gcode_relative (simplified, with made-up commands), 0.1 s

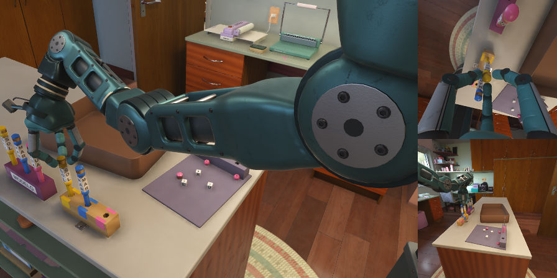R 607 -201 168, 0 -1 -100, -40 -92 1, 23, tips 0 -20 152, 17 10 152, -17 10 153. Base. Camera 158 244 614, 20 -80 -56, -96 -28 6

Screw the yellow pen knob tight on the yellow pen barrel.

G91 G1 X0.1 Y-1.2 Z-1.2 A0.0 B0.0 C0.0 S23.9
